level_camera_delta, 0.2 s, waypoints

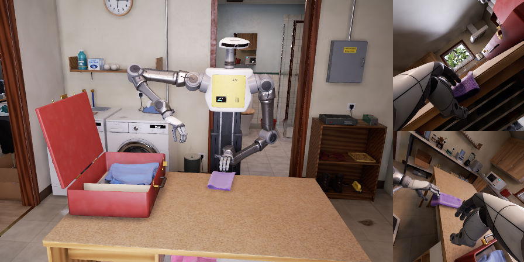R -93 541 1768, 11 99 -8, 76 -14 -64, 44, tips 14 21 134, 25 81 135, 6 81 135, -11 82 132. L 169 733 1734, -14 67 -73, 13 74 66, 67, tips 12 -10 134, 25 -92 135, 7 -93 135, -12 -93 131. Base. Camera 729, 0 27 96, 100 -1 0

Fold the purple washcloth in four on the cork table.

R500500500500500500501t500500500i500500500r500500500 L499500491500500500502t500500500i500499500m500500500r500500500 B500500500
